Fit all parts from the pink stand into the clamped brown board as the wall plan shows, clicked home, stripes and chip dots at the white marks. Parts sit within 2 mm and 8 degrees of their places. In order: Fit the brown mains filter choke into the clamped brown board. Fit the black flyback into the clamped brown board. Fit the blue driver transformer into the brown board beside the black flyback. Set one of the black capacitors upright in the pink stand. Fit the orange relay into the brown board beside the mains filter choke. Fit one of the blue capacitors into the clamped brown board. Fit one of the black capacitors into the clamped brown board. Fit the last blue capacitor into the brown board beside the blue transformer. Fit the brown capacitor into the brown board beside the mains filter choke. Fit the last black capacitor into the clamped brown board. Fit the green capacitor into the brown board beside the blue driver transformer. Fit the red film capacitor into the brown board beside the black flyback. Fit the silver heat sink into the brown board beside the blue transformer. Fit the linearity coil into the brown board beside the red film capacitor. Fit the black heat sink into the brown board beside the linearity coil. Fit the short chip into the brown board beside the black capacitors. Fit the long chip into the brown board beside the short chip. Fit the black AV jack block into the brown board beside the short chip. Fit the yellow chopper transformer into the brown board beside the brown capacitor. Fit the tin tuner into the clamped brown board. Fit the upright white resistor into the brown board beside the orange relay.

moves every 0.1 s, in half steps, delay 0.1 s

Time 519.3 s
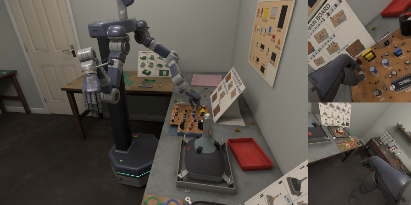C527 R427595439500600500525500403096t515488623i521606624m504606625r487607622l472604602e425610498 L560660537503600500402504519000t516462624i516443625m506455563r490457556l478459551e529592619

hold
L499510506
L499514506
L497516506
L497516506
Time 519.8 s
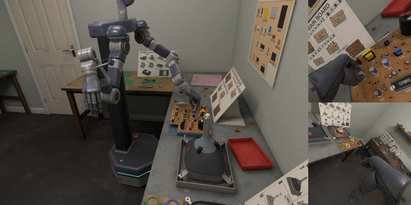C527 R427595439500600500525500403096t515488623i521606624m504606625r487607622l472604602e425610498 L560661537503600500402503519000t516462624i516443625m506455563r490457556l478459551e528592619

L499512504
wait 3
L499508504
L499502504
L499498504
L499496504500500500500
